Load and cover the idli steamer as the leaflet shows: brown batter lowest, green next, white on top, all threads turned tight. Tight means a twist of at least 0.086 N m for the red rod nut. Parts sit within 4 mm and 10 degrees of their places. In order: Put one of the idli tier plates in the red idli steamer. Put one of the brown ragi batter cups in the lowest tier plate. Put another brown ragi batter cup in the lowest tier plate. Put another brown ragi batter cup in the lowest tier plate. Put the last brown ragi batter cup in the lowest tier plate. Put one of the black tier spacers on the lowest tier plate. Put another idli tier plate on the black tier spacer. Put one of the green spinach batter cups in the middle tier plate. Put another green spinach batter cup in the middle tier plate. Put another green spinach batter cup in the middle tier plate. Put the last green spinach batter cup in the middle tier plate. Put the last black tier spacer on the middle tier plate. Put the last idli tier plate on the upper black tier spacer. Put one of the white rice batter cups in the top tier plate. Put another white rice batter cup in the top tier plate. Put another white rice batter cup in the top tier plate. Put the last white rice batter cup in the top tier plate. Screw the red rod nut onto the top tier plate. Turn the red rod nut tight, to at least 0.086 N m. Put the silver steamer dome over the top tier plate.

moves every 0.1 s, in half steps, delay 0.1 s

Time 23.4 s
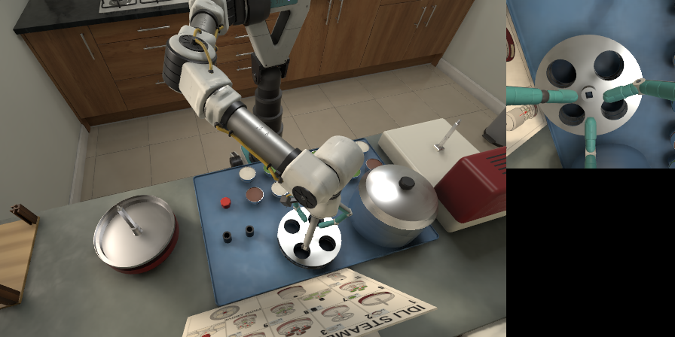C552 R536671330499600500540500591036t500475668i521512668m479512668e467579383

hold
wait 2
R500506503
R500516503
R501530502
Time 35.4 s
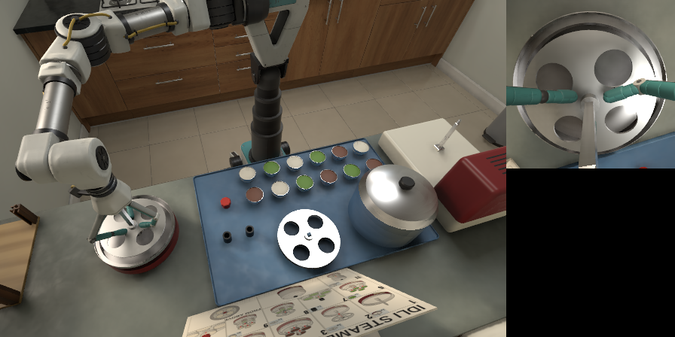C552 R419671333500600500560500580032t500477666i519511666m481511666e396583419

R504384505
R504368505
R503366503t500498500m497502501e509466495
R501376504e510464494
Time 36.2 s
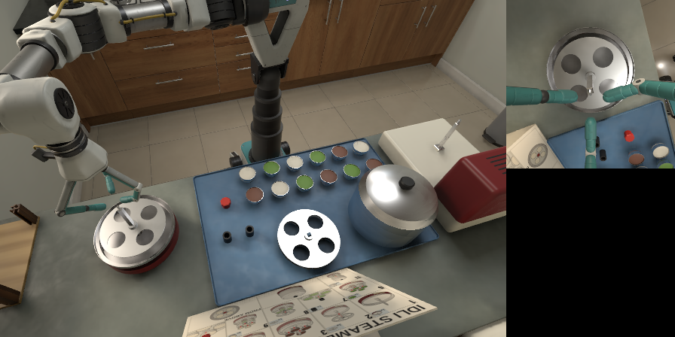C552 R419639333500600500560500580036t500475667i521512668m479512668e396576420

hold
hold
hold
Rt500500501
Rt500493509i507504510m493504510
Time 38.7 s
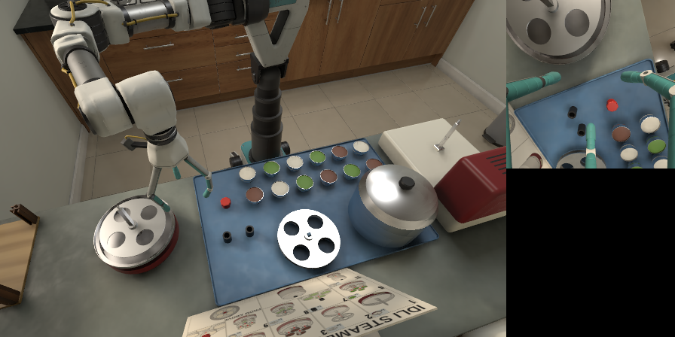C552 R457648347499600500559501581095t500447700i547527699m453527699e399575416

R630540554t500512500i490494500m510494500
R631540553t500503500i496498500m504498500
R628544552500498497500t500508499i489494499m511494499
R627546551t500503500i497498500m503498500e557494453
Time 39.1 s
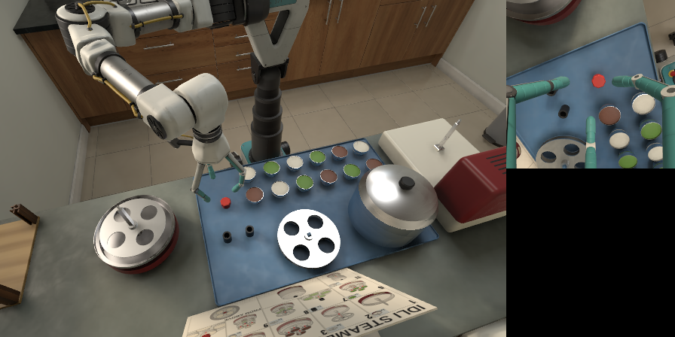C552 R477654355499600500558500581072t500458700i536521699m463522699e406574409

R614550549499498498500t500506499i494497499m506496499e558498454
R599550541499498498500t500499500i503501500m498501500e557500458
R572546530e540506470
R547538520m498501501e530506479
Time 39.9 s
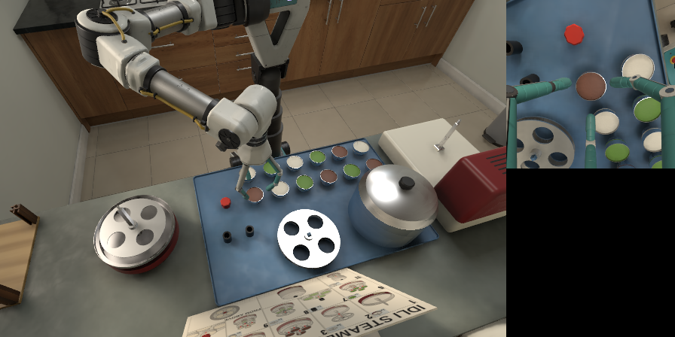C552 R499667363500600500557500582064t500462699i534519699m467519700e421573398

hold
R501508504
R501520504
R501536504
R501546504t500502501i498500501m501499500
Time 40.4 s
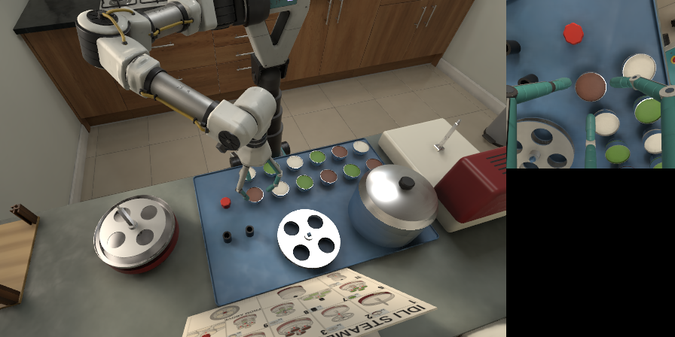C552 R499669363500600500557500582064t500462699i534519699m467519700e421574398

R501546504t500504500i495498500m505497499
R501538502t500501500i499500500m501499500
hold
R501510502i501501500
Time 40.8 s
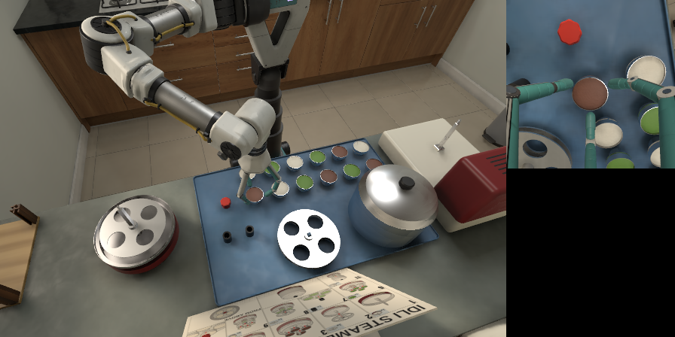C552 R499676363500600500557500582059t500464699i531518699m469518699e421576397

hold
Rt500503500i498499500m503499500
Rt500505500i496497500m505498500
Rt500505500
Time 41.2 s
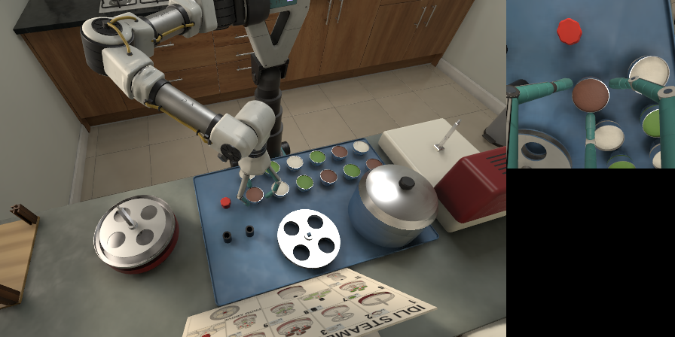C552 R499677363500600500557500582058t500465699i531518699m470518700e422577397

Rt500505500i496497500m504497500
Rt500505500i496498500m504497500
Rt500499500i500500501m500499500
Rt500504499i495497499m506497499
Rt500509498i489494497m511494497
hold
Ri490494497
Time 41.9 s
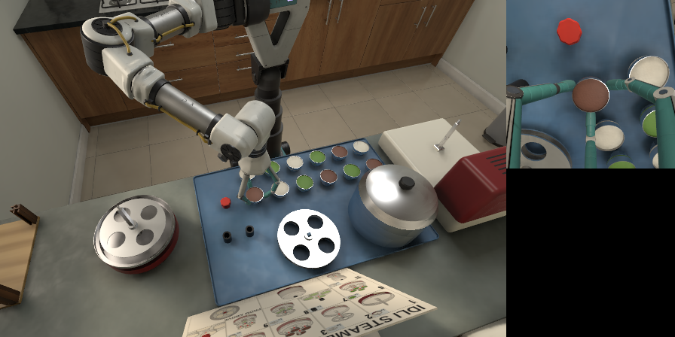C552 R499677363500600500557500582049t500469699i527516700m474515700e422577397

hold
hold
R503484503
R500468503
R492442499
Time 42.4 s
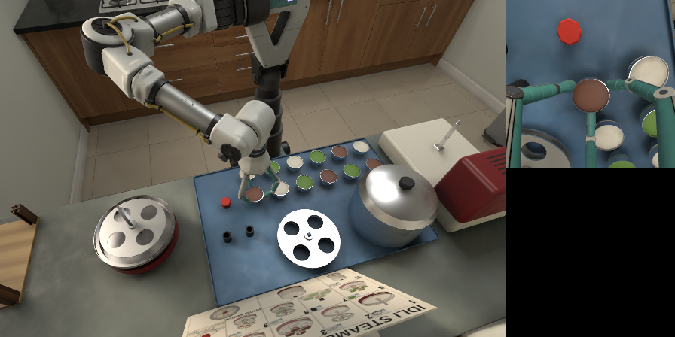C552 R499676363500600500557500582049t500469699i527516699m474515700e422577397

R478420493
R454406481e463474530
R431400470501502502500
R413400462
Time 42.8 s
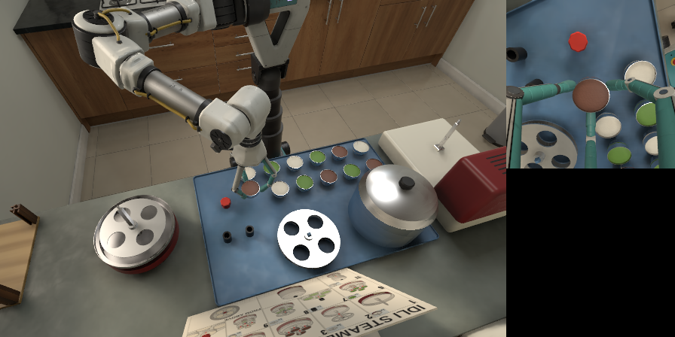C552 R495664361500600500557500582049t500470699i527516699m474515700e418574400

R401406457
R394410455500502500500
R390414453
R387418453
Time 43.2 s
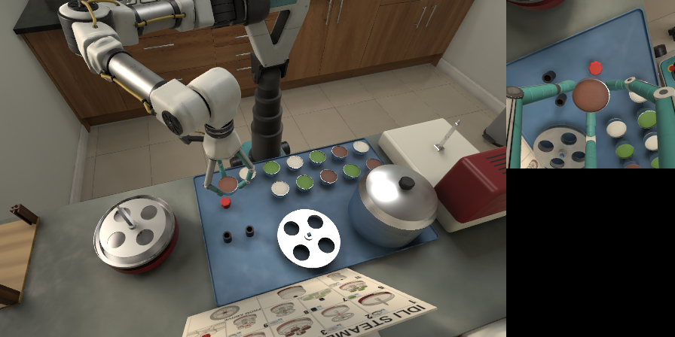C552 R479650354500600500558500581048t500469699i527516699m474515700e409572407

R387420450501502502500
R386422451e474494528
R387422450e482492521
R386422451498502501500e486488518
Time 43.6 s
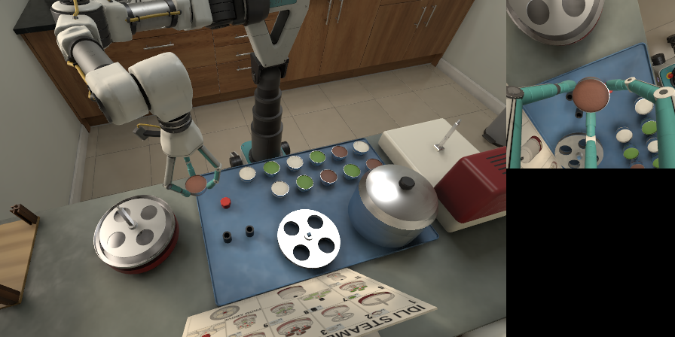C552 R461638346501600501559499581048t500469699i527516699m474515700e403572413

R386422451e492486512
R384428450498504501500
R380434448
R377450448
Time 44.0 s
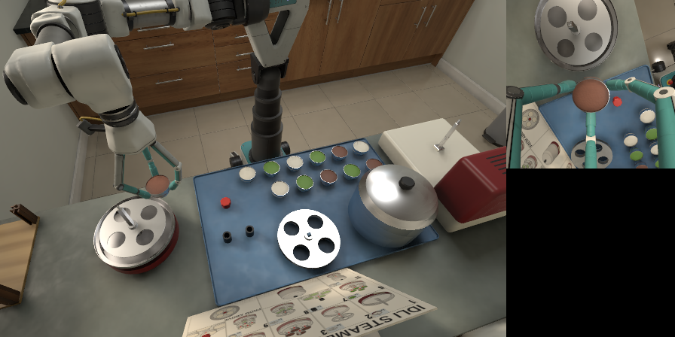C552 R443626337501600500560499580048t500469699i527516699m474515700e402570415

R376470446500504503500
R380506448
R390544453500504503500
R409582463498504501500
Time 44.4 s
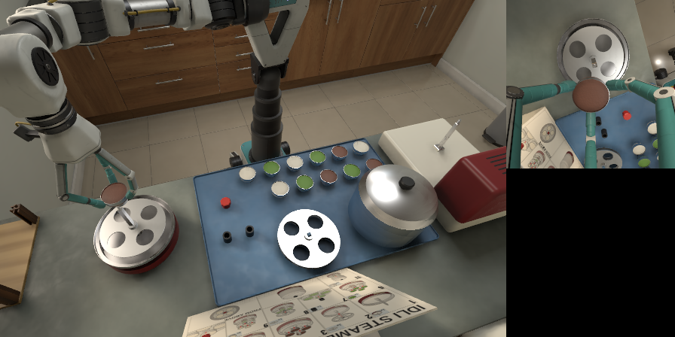C552 R423623328501600501561499579048t500469699i527516699m474515700e403568414

R431610473
R453624483498504501500
R471628491i491493497m511494497e498540494
R485616498
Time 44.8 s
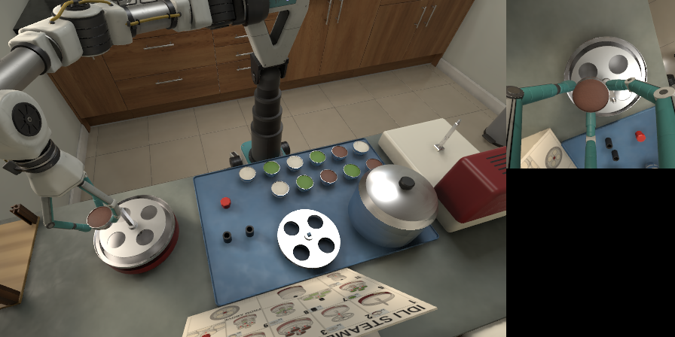C552 R412640323501600501563499578048t500469699i527516699m474515700e403574412

R493598501
R498578504
R501564504
R503552503
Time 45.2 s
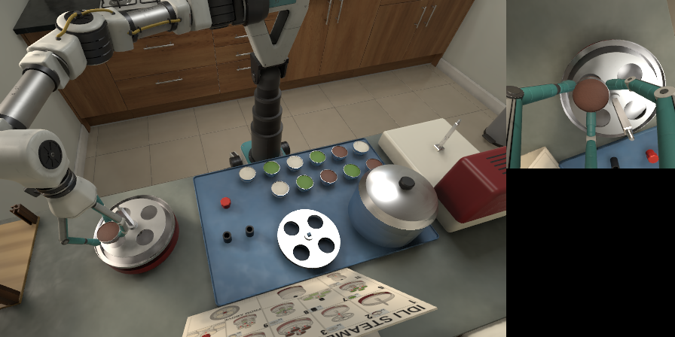C552 R410656323500600501563499578048t500469699i528515699m475515699e403579412

R503540503
R501526504
Ri489494498m509494498
hold
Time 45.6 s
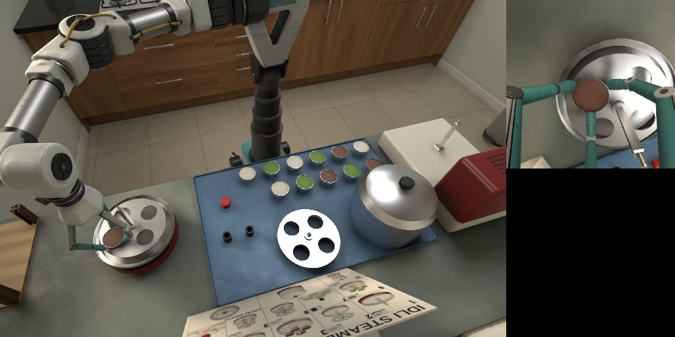C552 R410663323500600501563499578048t500469699i528515699m475515699e402581412

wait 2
Rt500504499i495497499m505497499
Rt500499500i501500500m501500500
Rm499501500
Rt500499500i501501500m499501500
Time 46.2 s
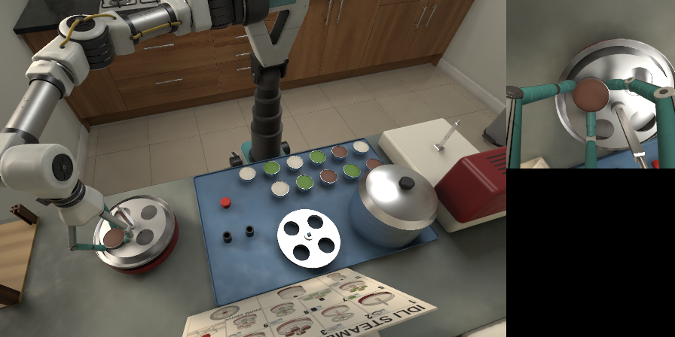C552 R410664323500600501563499578050t500469699i528516699m474516700e402581412

Rt500498500i501501500m498501500
Rt500497500i502501500m498501500
Rt500494500i505503500m494503500
Ri503502500
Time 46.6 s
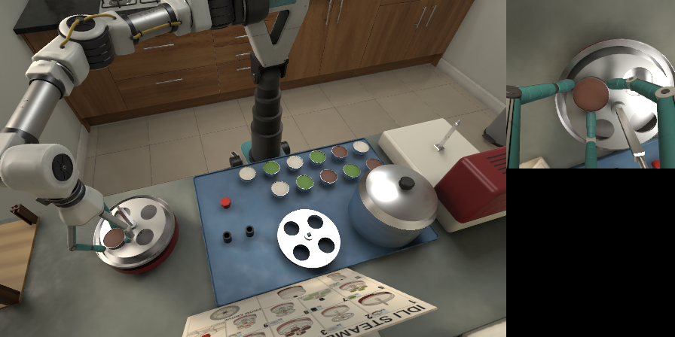C552 R410664323500600501563499578054t500466699i530517699m472517700e402581412

hold
hold
R503490503
R503478503
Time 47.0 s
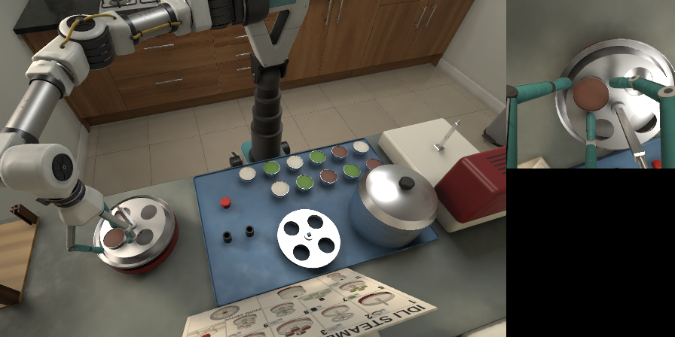C552 R410664323500600501563499578064t500461699i533519699m467520700e402581412

R504454505498500501500
R504428505498498501500
R507400508498494501500
R512378508500488500500
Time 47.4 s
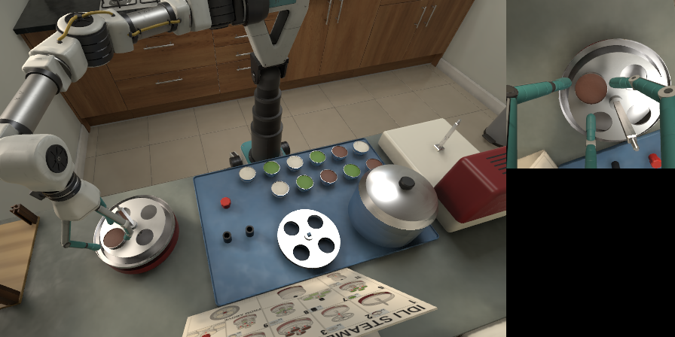C552 R411657323500600500563500578064t500461699i533519699m467520700e402580413

R525364513500484500500
R540362518500480500500e511456498
R559370528500478500500i501501500m499500500e510456499
R580384536501478502500e510460502
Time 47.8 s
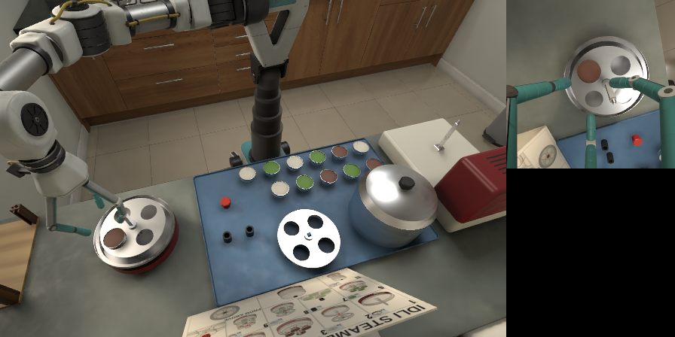C552 R415636324500600499556500583064t500461699i533519699m467520700e402574413

R599406543501476502500e510466499
R617432549501476502500
R627458554502476499500
R634482556502478499500
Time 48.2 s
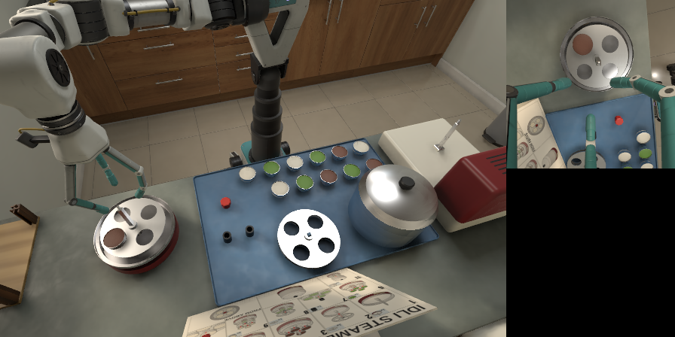C552 R430622330499600499544501590065t500461699i533519699m466519700e403568414

R635502557502480499500
R635518557502482499500
R635528557502484499500e517500483
R634536556502484499500e520494483
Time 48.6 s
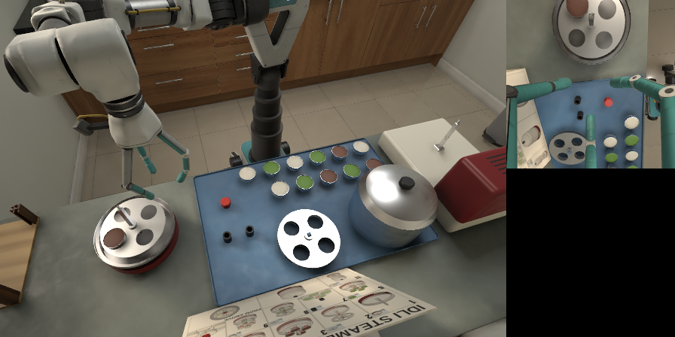C552 R451623338499600500534501594065t500461699i534519699m466519700e404568413

R632540557502486499500
R631544555502486499500
R631544555500486497500
R631544555500484497500
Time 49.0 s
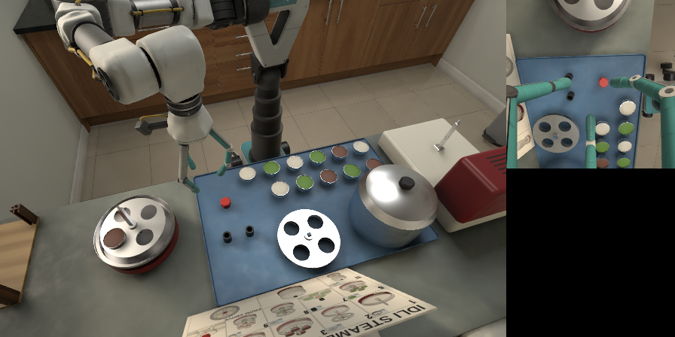C552 R472630347499600500527500596065t500461699i534519699m466519700e409566409

R631544555500484497500
R632544554500484500500e557496458
R632544554500486500500e565494456
R631544555500486500500e571494457
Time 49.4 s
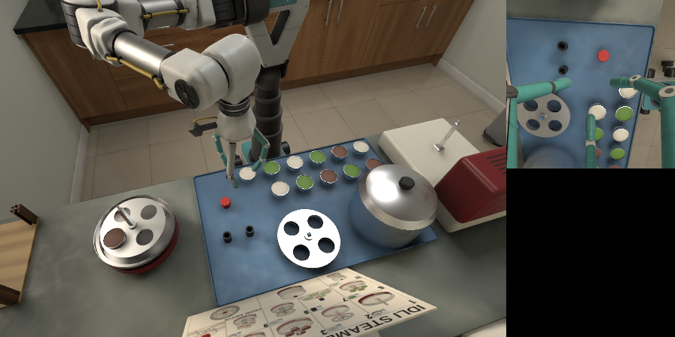C552 R493637355499600500518500598065t500461699i534519699m466519700e417566403

R631544555500486497500e577496457
R630546554500486497500e582498457
R630546554500484497500
R631546555502484499500
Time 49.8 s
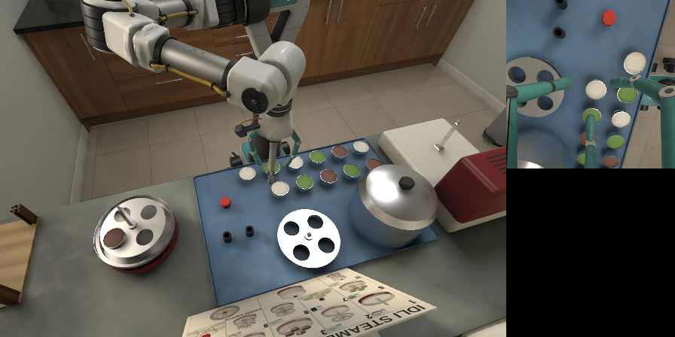C552 R513644362500600500511500599065t500461699i534519699m466519700e429564396

R631548555500484500500
R630548554500486500500
R630552554499486498500e611514469
R627554554499484498500e612520473
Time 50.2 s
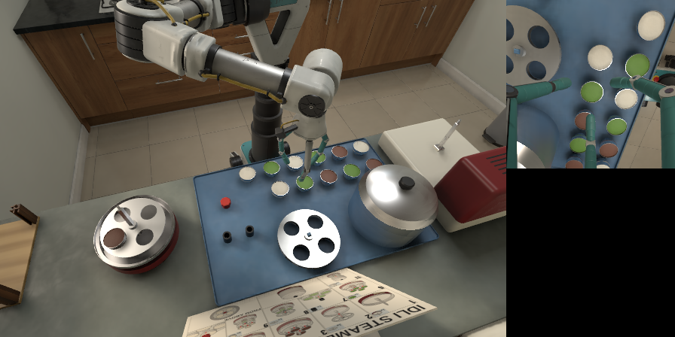C552 R534652371499600500502500600065t500461699i534519699m466519700e447565389

R619556550500484497500e609524479
R606554545500486497500
R585550537500488497500
R559544528499490498500
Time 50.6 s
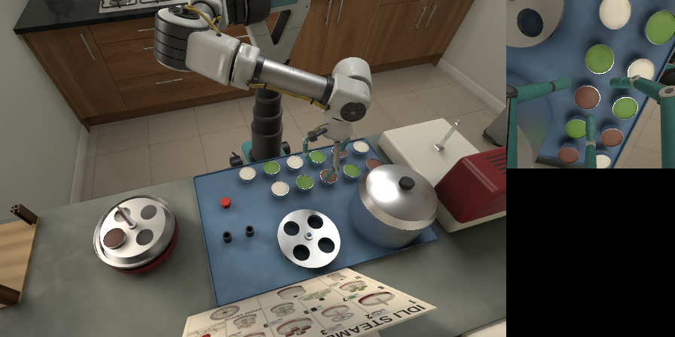C552 R552661378499600500494500600065t500461699i534519699m466519700e465567385

R536534517
hold
hold
hold
